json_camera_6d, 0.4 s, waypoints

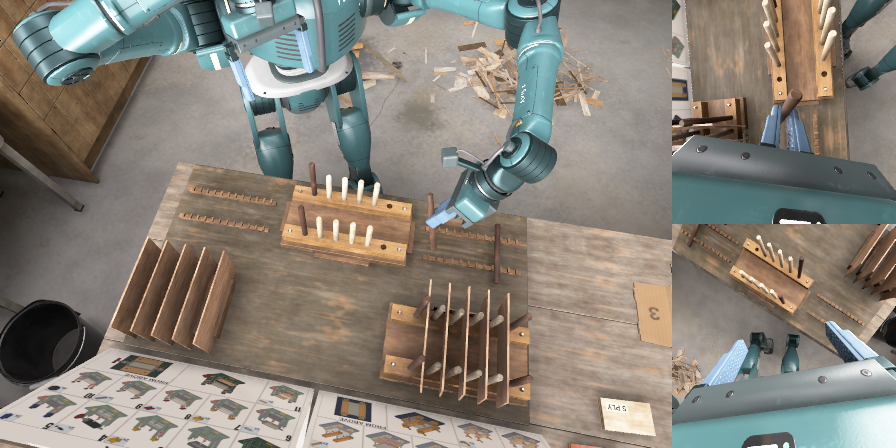R -100 -255 736, 19 68 71, -83 50 -25, 110. L 186 -12 786, -47 41 78, 43 -66 62, 11. Base. Camera 874, 0 -44 -90
{"right": {"position": [-0.100, -0.255, 0.736], "rotation": [0.522, 0.540, -0.660, -0.831, 0.495, -0.253], "gripper": 0.110}, "left": {"position": [0.186, -0.012, 0.786], "rotation": [-0.766, -0.630, -0.131, 0.435, -0.657, 0.616], "gripper": 0.011}, "base": [0.000, 0.000, 0.000]}

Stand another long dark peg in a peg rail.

{"right": {"position": [-0.100, -0.255, 0.736], "rotation": [0.522, 0.540, -0.660, -0.831, 0.495, -0.252], "gripper": 0.110}, "left": {"position": [0.129, -0.009, 0.778], "rotation": [-0.729, -0.413, -0.546, 0.131, -0.867, 0.481], "gripper": 0.000}, "base": [0.000, 0.000, 0.000]}
